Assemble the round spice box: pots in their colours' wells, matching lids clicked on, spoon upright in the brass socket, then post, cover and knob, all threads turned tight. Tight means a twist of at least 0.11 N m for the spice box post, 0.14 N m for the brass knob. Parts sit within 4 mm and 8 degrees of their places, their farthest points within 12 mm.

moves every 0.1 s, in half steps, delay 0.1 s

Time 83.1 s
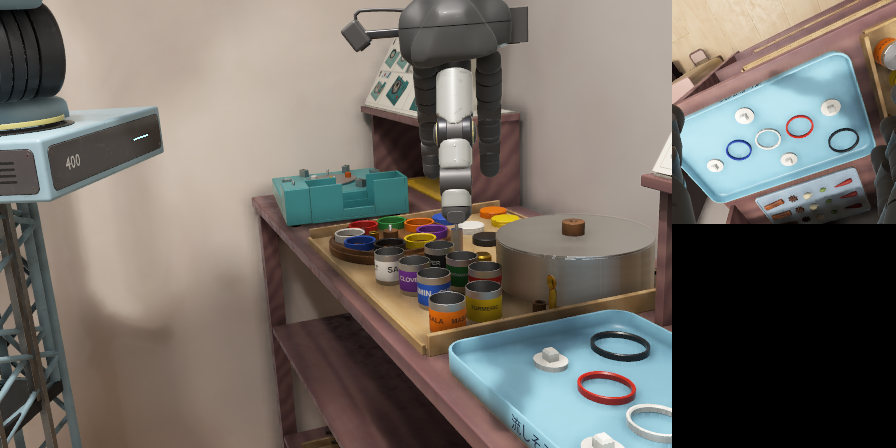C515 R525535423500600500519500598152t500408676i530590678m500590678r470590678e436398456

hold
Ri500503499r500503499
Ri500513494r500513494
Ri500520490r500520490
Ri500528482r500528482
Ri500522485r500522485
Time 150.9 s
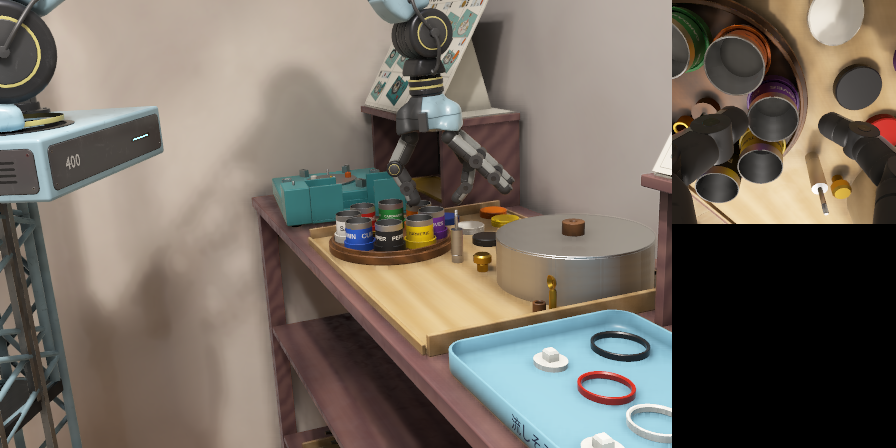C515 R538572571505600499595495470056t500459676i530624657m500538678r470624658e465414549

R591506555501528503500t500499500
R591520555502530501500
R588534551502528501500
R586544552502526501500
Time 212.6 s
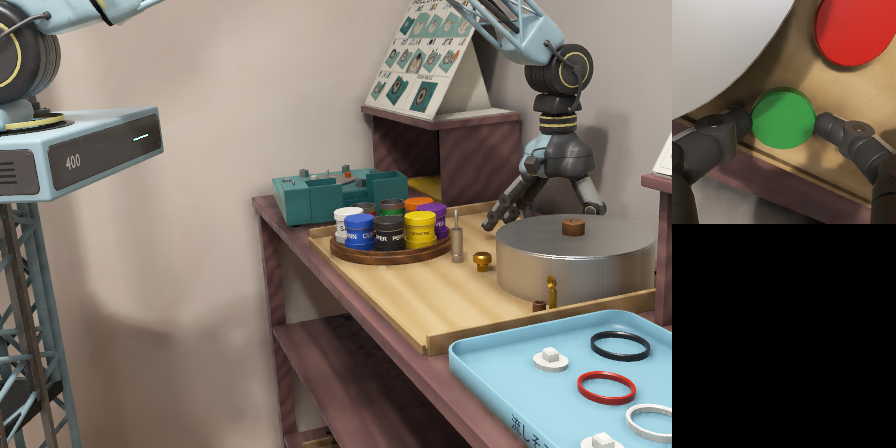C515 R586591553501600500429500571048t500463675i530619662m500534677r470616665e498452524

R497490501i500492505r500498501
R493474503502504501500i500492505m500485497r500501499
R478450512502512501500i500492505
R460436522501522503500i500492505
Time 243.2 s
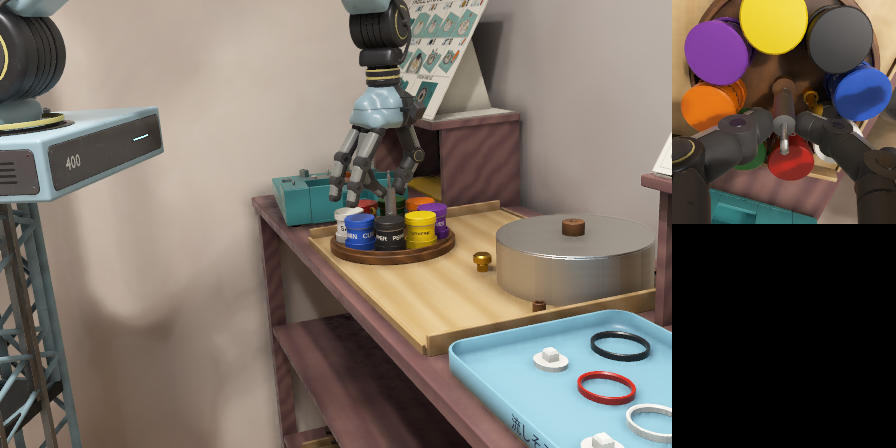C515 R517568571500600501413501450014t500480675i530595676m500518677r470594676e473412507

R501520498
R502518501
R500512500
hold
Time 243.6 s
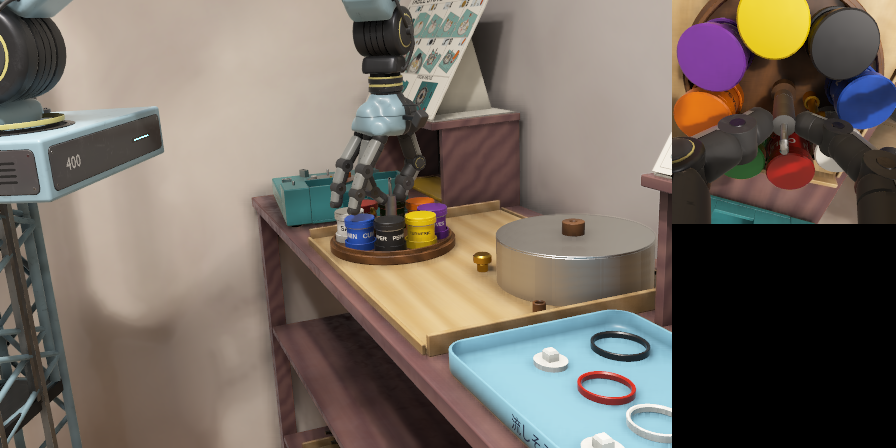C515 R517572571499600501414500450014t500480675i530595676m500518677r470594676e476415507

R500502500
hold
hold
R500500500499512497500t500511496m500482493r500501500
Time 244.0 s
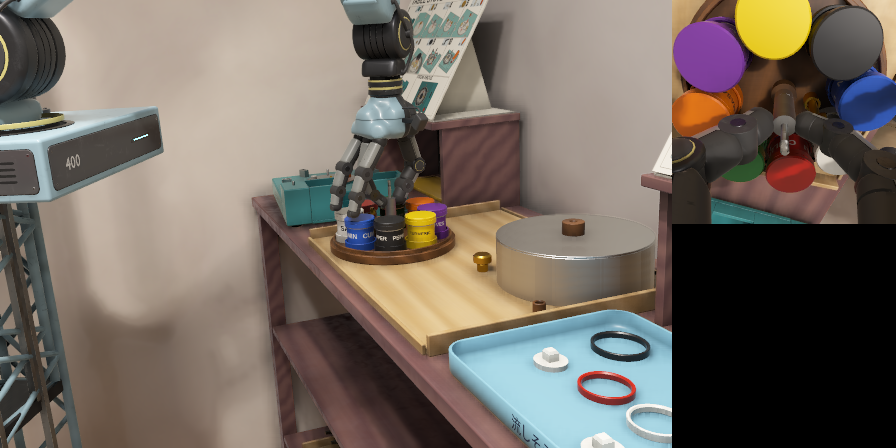C515 R517573571499600501414500450014t500480675i530595676m500518677r470594676e476415508

R500500500499524497500t500514494m500477490e488486526
R500500500499542497500t500515494
R500500500500560500500m500476490
R500498500500582500500
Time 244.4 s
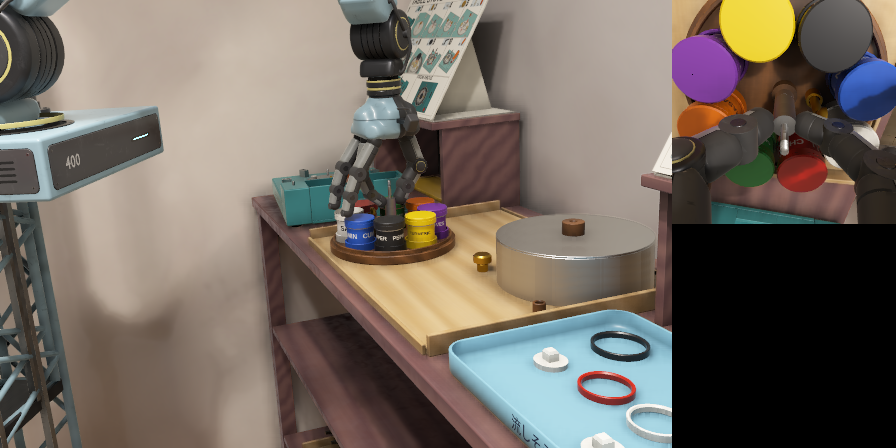C515 R517573571501600501405501469013t500481675i530595676m500518677r470595676e474413512

R500500500500598500500
R500500500500608500500
R498500499500612500500
R500500500500612500500
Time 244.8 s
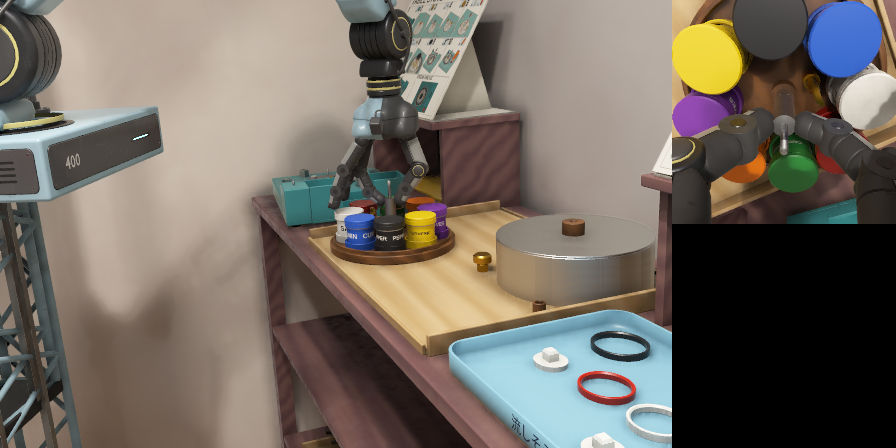C515 R517573571500600501408500538013t500481675i530595676m500517677r470595676e470410520

R500500500498612499500
R500500500498614499500e473490561
R499500502500614500500
R499500502500614500500
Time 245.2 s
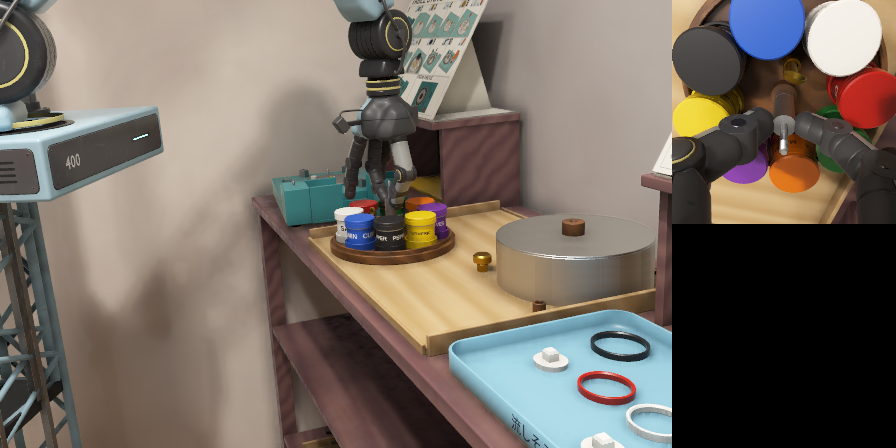C515 R517573571501600500464500593013t500481675i530595676m500517677r470595676e465408531

R499500502500612500500e474496557
R499500502500612500500
R499500502500614500500
R500500500500614500500
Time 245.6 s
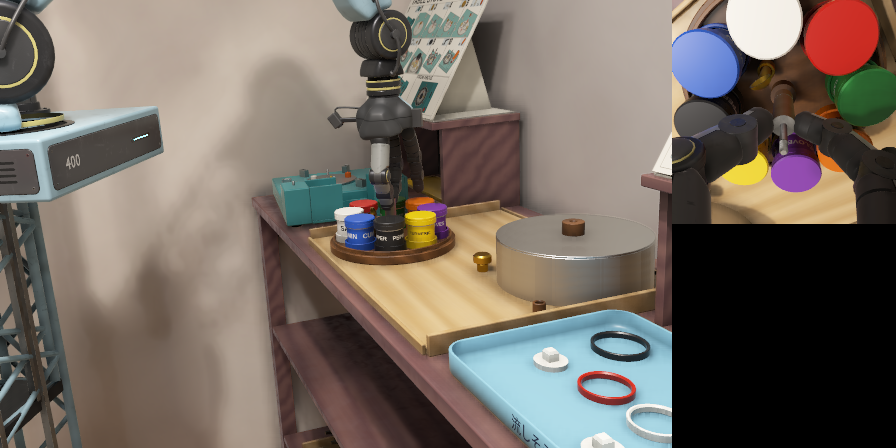C515 R517573571501600501542499591013t500480675i530595676m500517677r470595676e460407542

R499500502500612500500
R499500502500612500500
R502500501500614500500e474508559
R502500501500614500500
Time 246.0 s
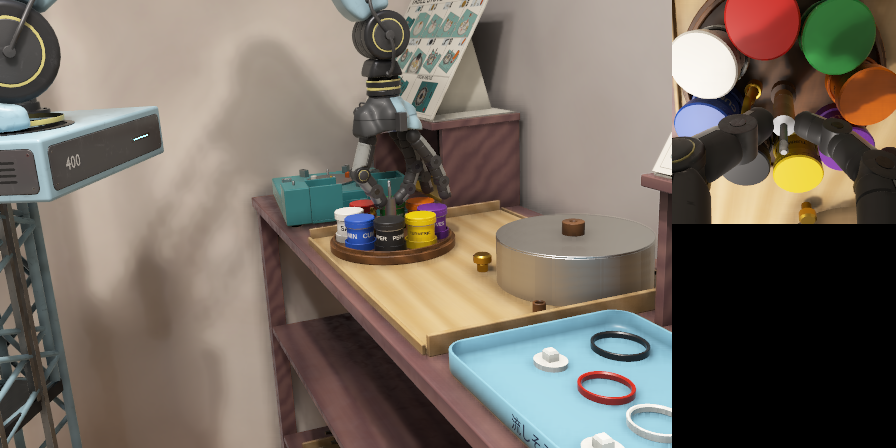C515 R517573571501600501595499532013t500480675i530595676m500517677r470595676e456407552

R502500501500612500500
R500500500500612500500
R502500501500612500500
R502500501500612500500
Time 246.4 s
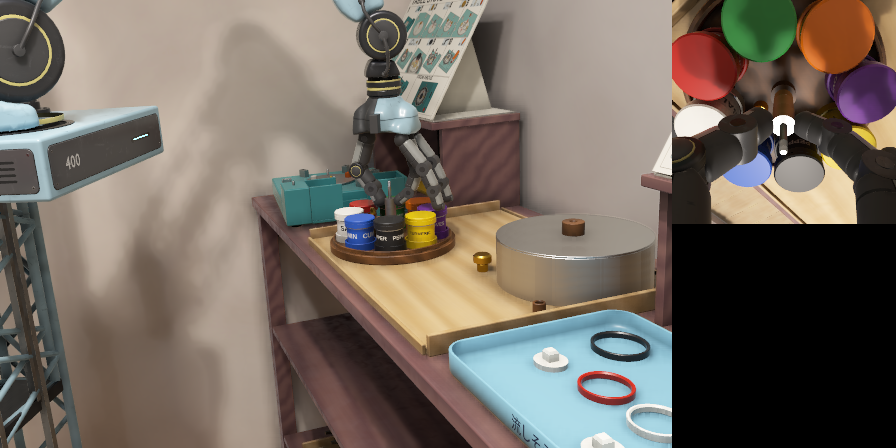C515 R517573571501600501593500462013t500480675i530595676m500517677r470595676e450409563

R502500501500610500500
R500500500500608500500e472524560
R500500500500606500500
R500500500500606500500
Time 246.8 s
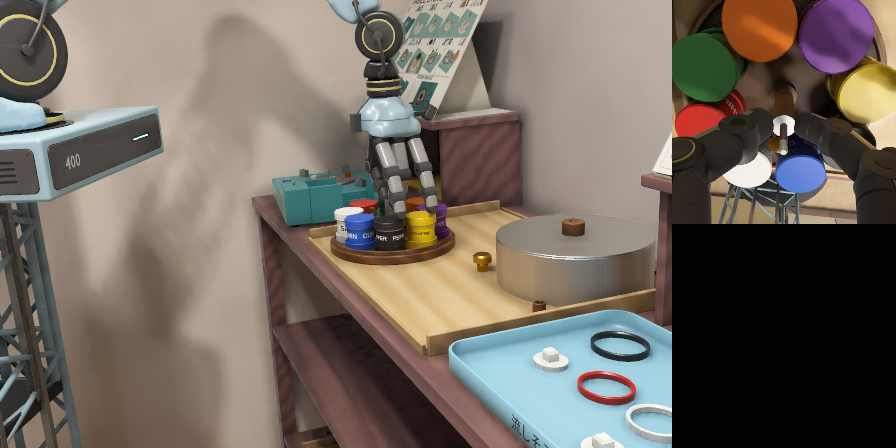C515 R517573571501600501538500408013t500480675i530595676m500517677r470595676e445413574

R501500498500604500500
R501500498500602500500
R501500498500600500500
R501500498500598500500
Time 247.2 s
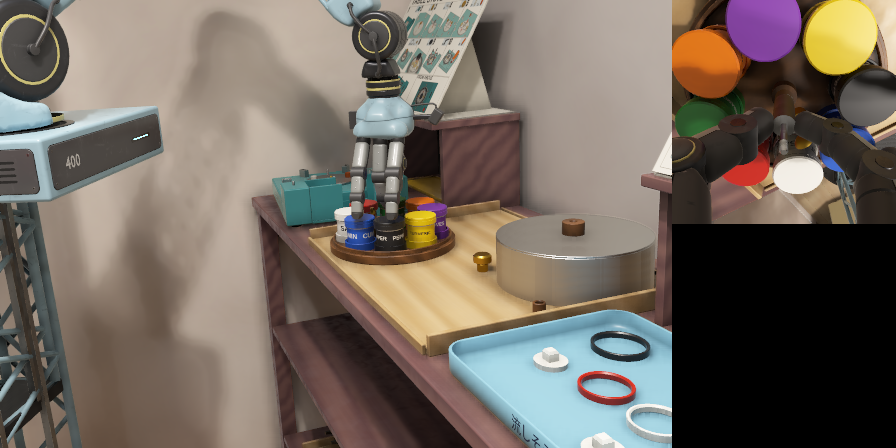C515 R517573571501600500466501406013t500480675i530595676m500517677r470595676e440418584

R501500498499598502500e477536552
R501500498499598502500
R500500500500598500500
R499500497500596500500
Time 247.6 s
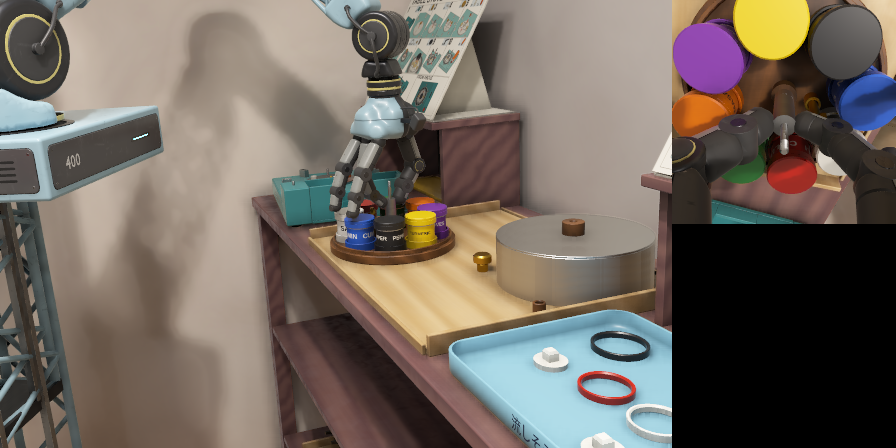C515 R517573571500600500413500451013t500481675i530595676m500517677r470595676e436424594

R499500497500588500500t500508497m500488495e481534538
R501500498500578500500t500500499m500499500
R499500497500556500500t500499500m500501500
R498500499500526500500t500499500
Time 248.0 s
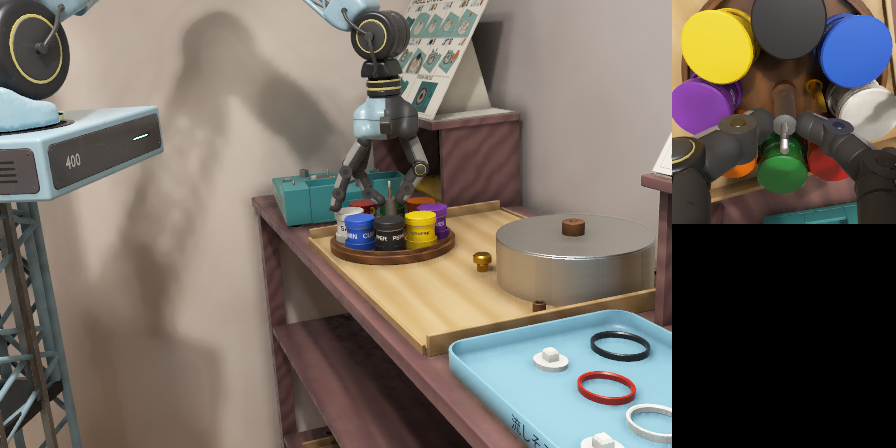C515 R517573571501600500402501518016t500480675i530595676m500519678r470595676e432431601

Rt500499500
Rt500499500m500500499
R499502497500500500500t500496500m500503500
Rt500496500m500504500
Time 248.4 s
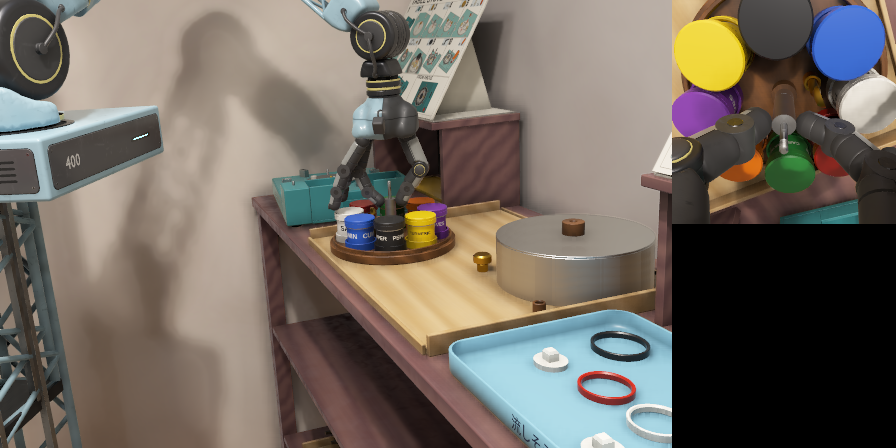C515 R517573571501600500403501524018t500478675i530595676m500520677r470595676e431432602

Rt500497500
R500494500500492500500i500512493r500512494
R500484500500476500500t500499500i500517491r500517491
R500482500500458500500i500517490r500517490
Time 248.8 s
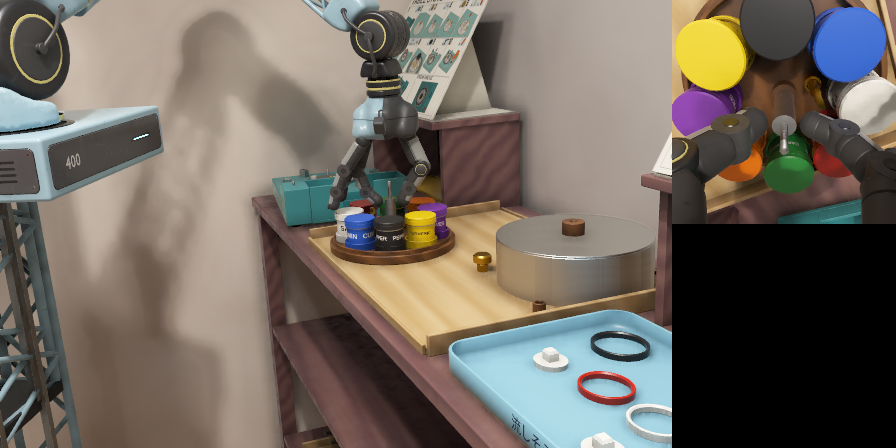C515 R517573571501600500402501520025t500475676i530600674m500523678r470600674e431432601

R500490500500444500500i500516489m500501500r500516489
R500498500500432500500t500499500i500512490r500514490e509480478
R500500500500418500500i500513489
R498498499500410500500r500506495
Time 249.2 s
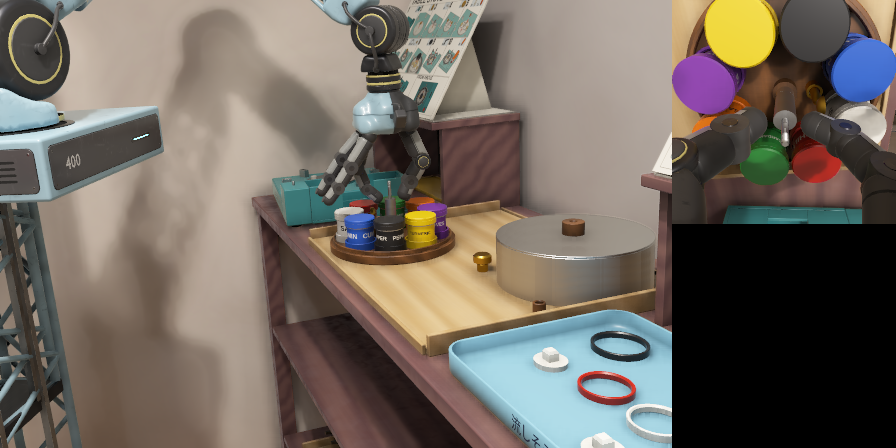C515 R517571571501600500402501478026t500474676i530616664m500524678r470621661e432427597

R501498498500404500500i500507494
R501500498500402500500i500503497
R502500501500400500500i500505496r500501499
R500498500500400500500i500502498e518474460
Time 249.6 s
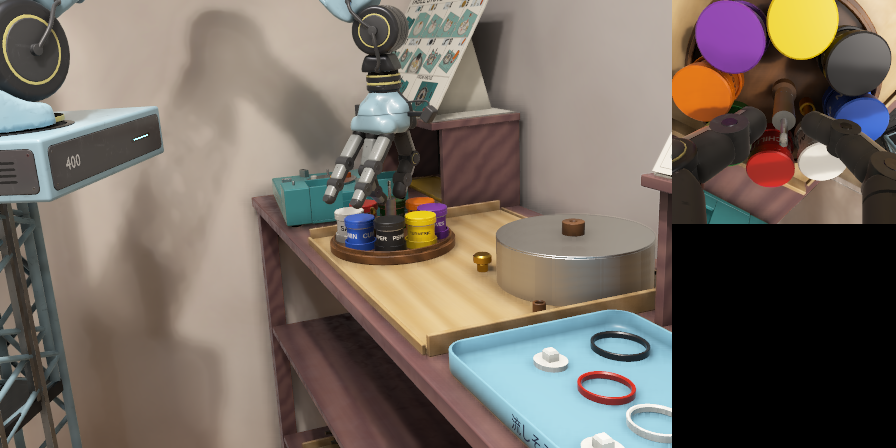C515 R517571571501600500432500427027t500474676i530622659m500524678r470624658e437420588

R500498500500398500500
R499500502500398500500
R502500501500398500500
R500500500500396500500
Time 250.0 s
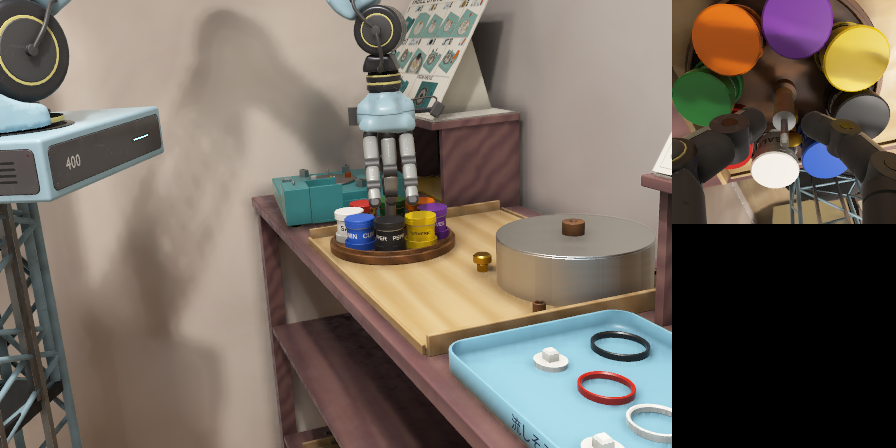C515 R517571571501600500507500400027t500474676i530624657m500524678r470624657e441414579

R500498500500394500500
R498498499500394500500
R498498499500392500500
R498500499500390500500e523486453
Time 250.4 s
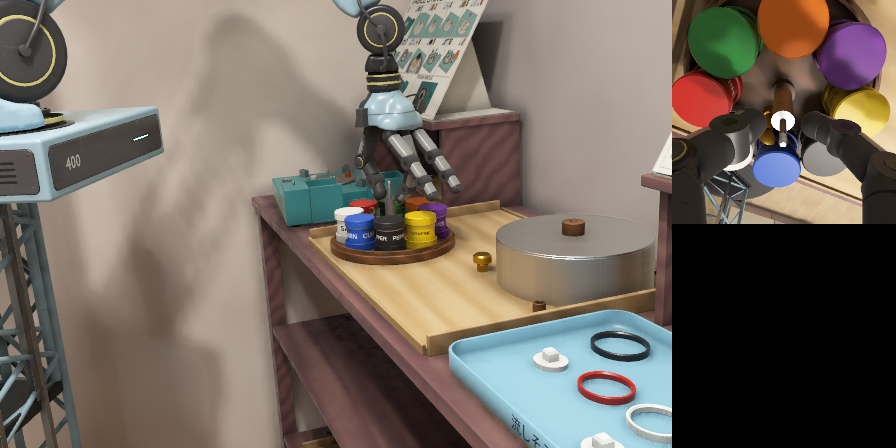C515 R517571571501600500573499432027t500474676i530624657m500524678r470624657e446410569

R500500500499388502500
R500500500499388502500
R500500500502388501500
R498500499502388501500
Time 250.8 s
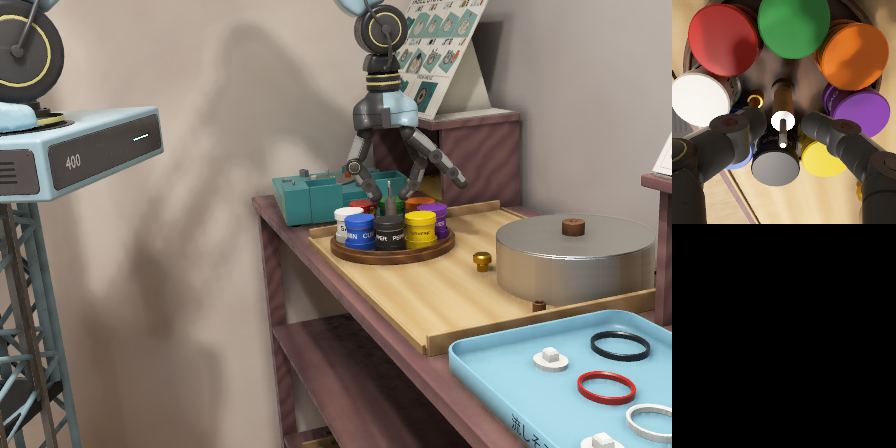C515 R517571571501600499600499506027t500474676i530624657m500524678r470624657e451407559

R498498499500388500500
R497500501500388500500
R498500499500388500500e523498453
R499500497501388503500
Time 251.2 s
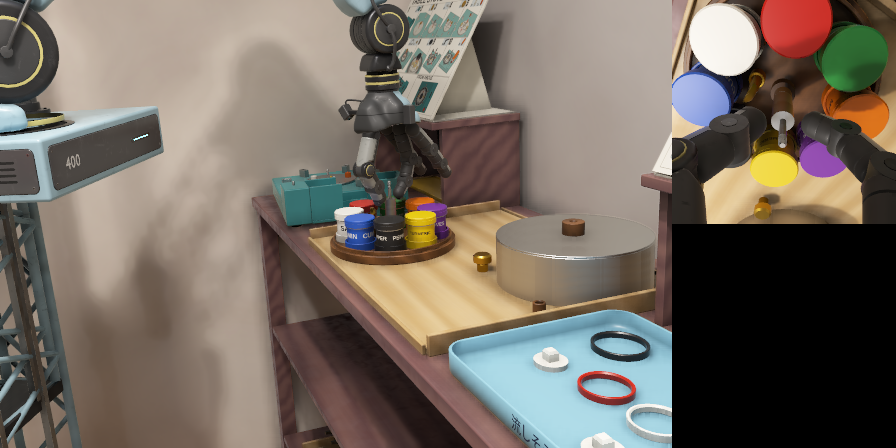C515 R517571571501600500565499576027t500474676i530624657m500524678r470624657e456405548

R500500500499388502500
R501500498500388500500
R498500499502388501500
R499500497502390501500
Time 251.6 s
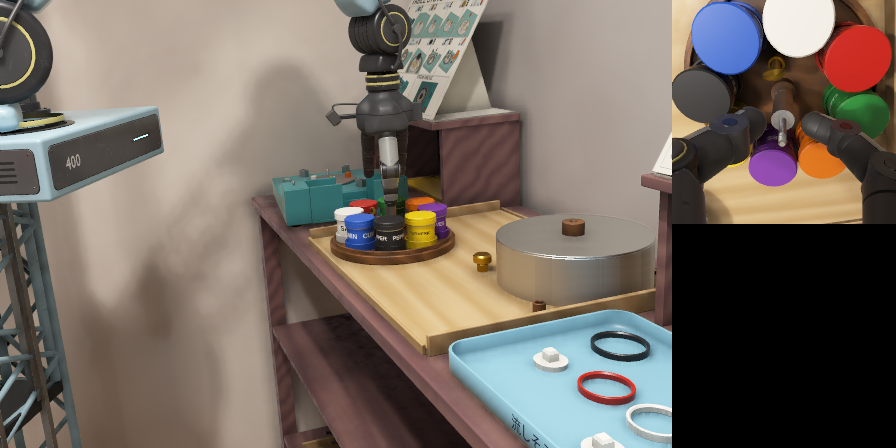C515 R517571571501600500490500600027t500474676i530624657m500524678r470624657e460406538

R501500498500390500500e523506453
R500500500500388500500
R499498502500388500500
R501500498500388500500
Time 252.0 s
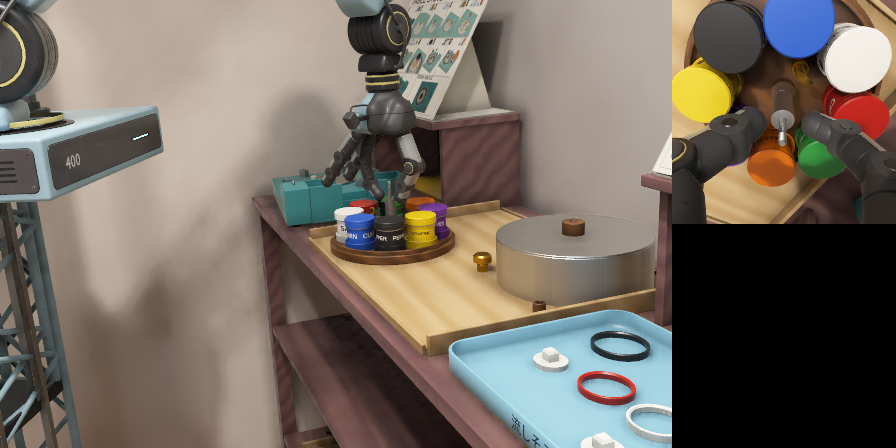C515 R516571571501600500422501562027t500474676i530624657m500524678r470624657e465407528

R501500498500394500500
R500500500502410501500e519514458
R500502500502428501500t500501500m500499500
R500512500500446500500t500503499i500499500m500496499r500499501
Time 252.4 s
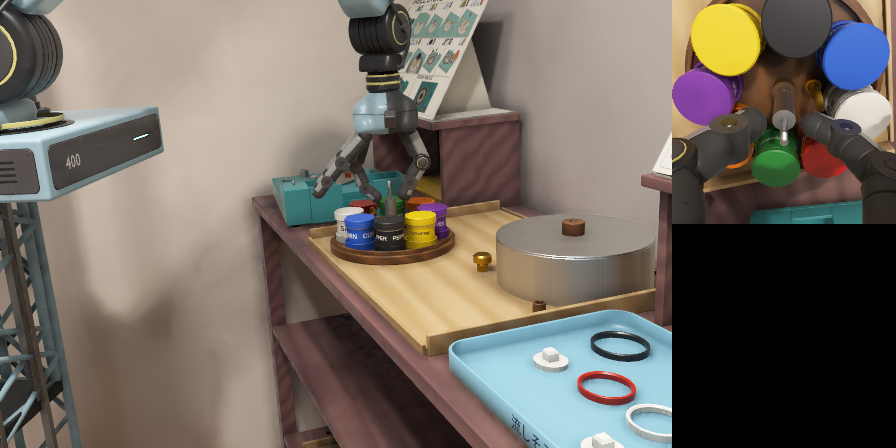C515 R517571571500600500400500497027t500474676i530624657m500524678r470624657e470410517

R500518500500462500500t500499500i500501500m500501500r500501500
R500512500500480500500t500501500m500499500
Rt500506498i500497503m500491497r500496503
Rt500512496i500493505m500482494r500493506
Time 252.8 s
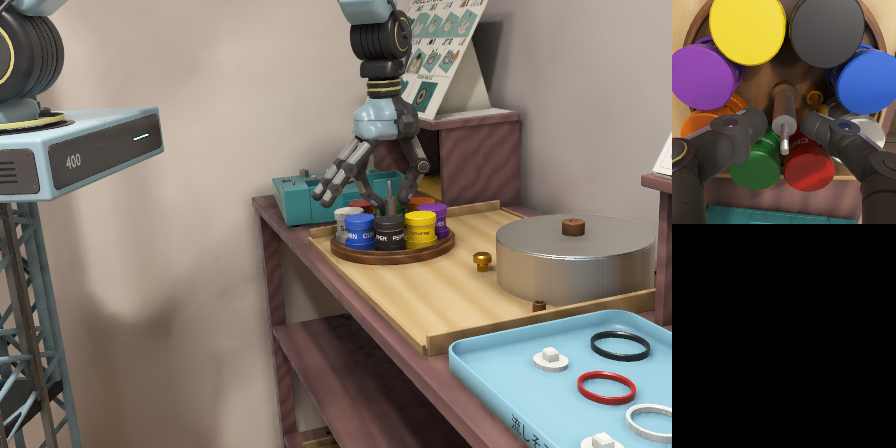C515 R517573571500600500404500473025t500475675i530624657m500523677r470625657e473412514

R500500500t500500501i500501500m500501501r500501499
Rm500503502
Rt500503499i500501500m500493498r500505495
R500502500t500512496i500495504m500481493r500499501
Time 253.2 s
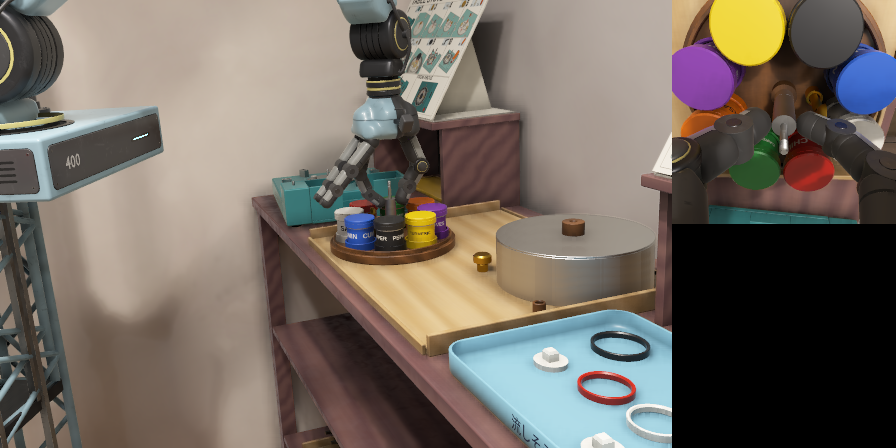C515 R517573571500600500404501474020t500477675i530624657m500520677r470621661e473412514

Rt500516494i500491507m500475490r500494505
Ri500491507r500493505
Rt500514495i500494505m500477490r500493505
Ri500497502r500494504
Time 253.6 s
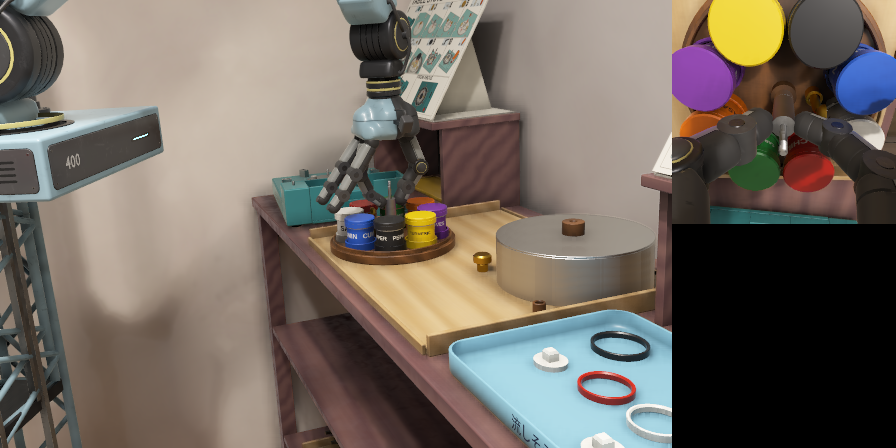C515 R517573571500600500404500474013t500480674i530611668m500517677r470614666e473412514

Rr500493505
Ri500499501r500492505
Ri500497502r500494504
R500500500500508500500r500498501
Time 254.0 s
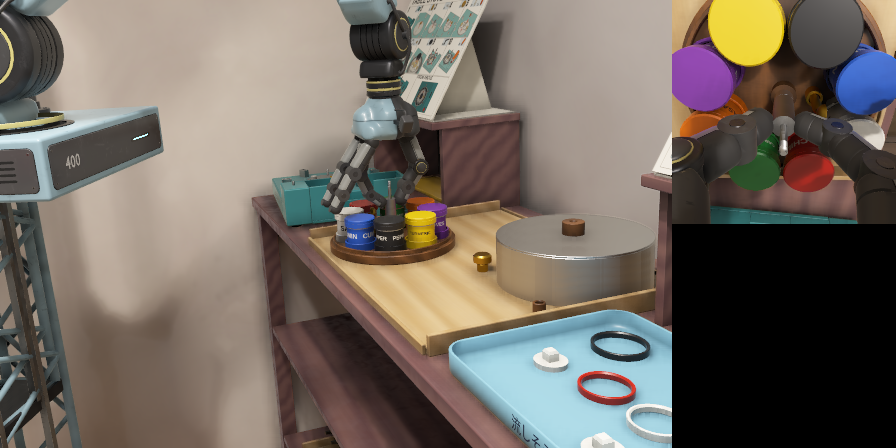C515 R517573571500600500404500474013t500480675i530609670m500517677r470606672e473412514

R500500500500532500500i500498501r500498501
R500500500500560500500
R500500500500586500500i500499500
R500500500500604500500i500497501r500498501
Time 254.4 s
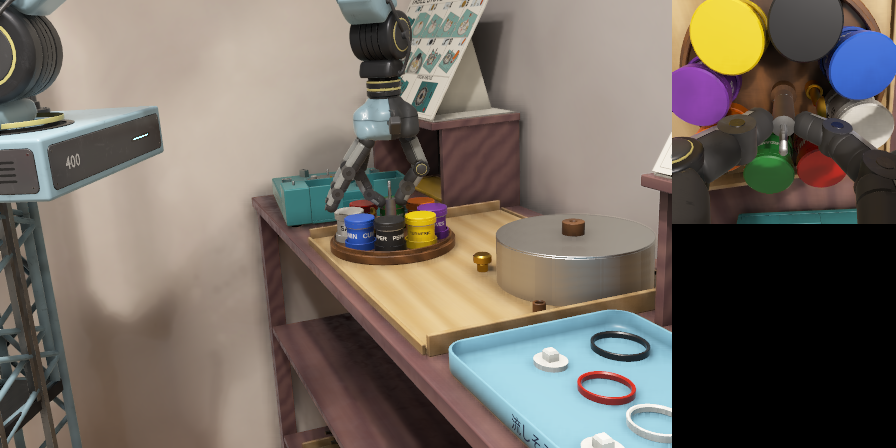C515 R517573571500600500400500502013t500480675i530606671m500517677r470603673e472411517

R500500500500612500500i500496502
R500500500500614500500i500494503r500498501
R500500500500616500500i500494503r500498501
R499500502498616499500e470490562
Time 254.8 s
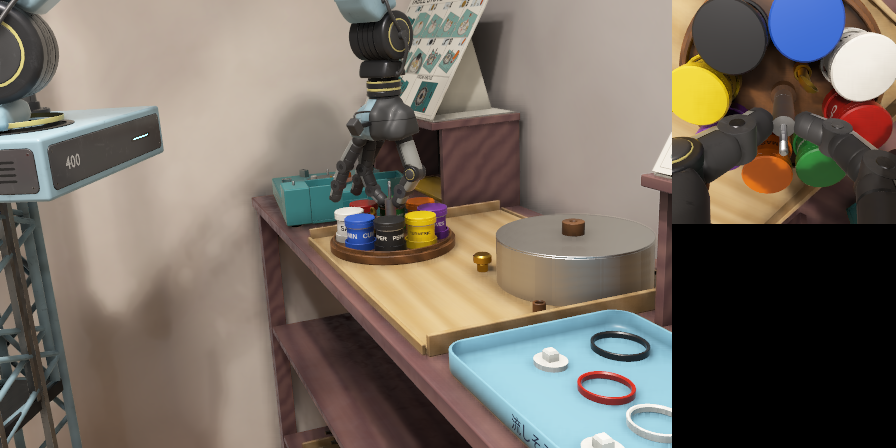C515 R517573571500600501432500573013t500480675i530601674m500517677r470601674e468409527

R499500502498614499500i500496502r500498501
R499500502500614500500
R500500500500616500500i500497501e476496556
R500500500500616500500
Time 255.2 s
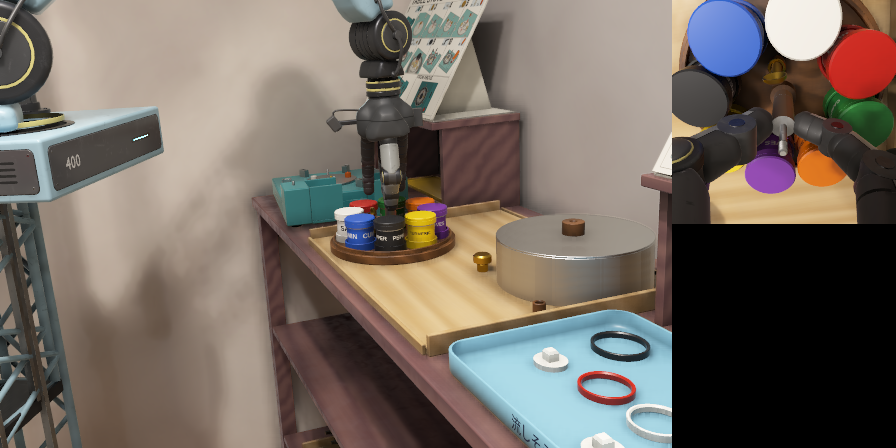C515 R517573571501600501507499600013t500480675i530597676m500517677r470600675e462407538

R499500502500614500500
R500500500500614500500
R500500500500616500500
R499500502500616500500e472508560
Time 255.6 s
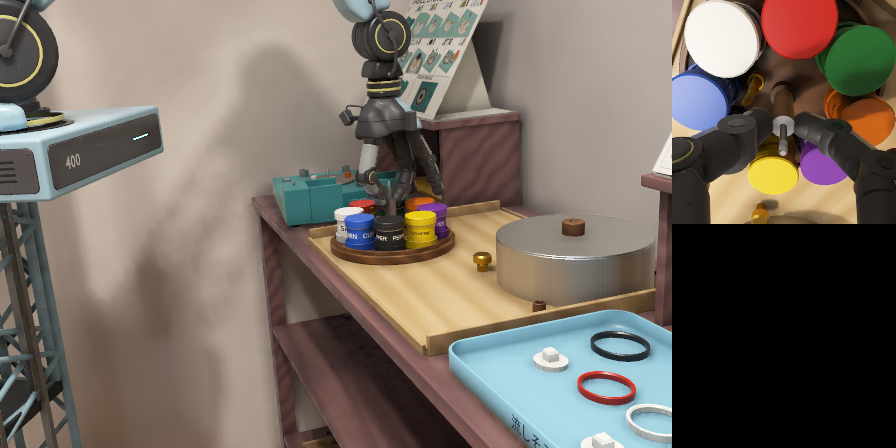C515 R517573571500600500578499562013t500480675i530595676m500517677r470600675e458407549

R500500500500614500500
R499500502500614500500
R500500500500616500500
R500500500500616500500
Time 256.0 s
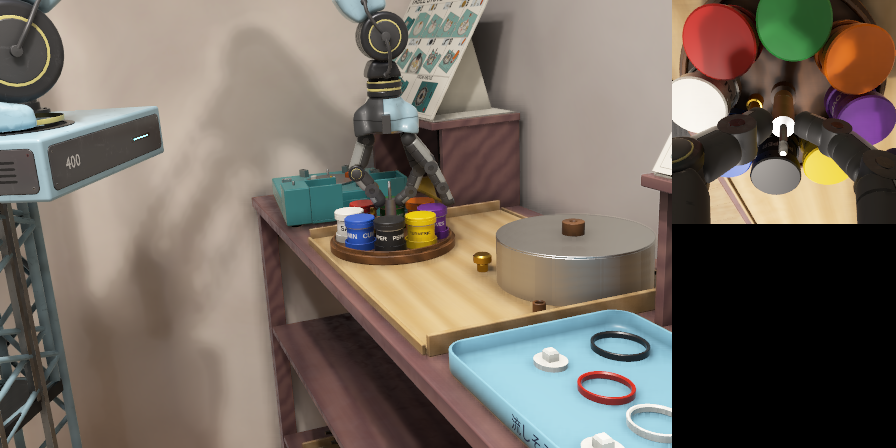C515 R517573571500600501599500485013t500480675i530595676m500517677r470600675e452409560

R500500500500612500500
R500500500500610500500
R500500500500608500500e472524560
R500500500499606502500
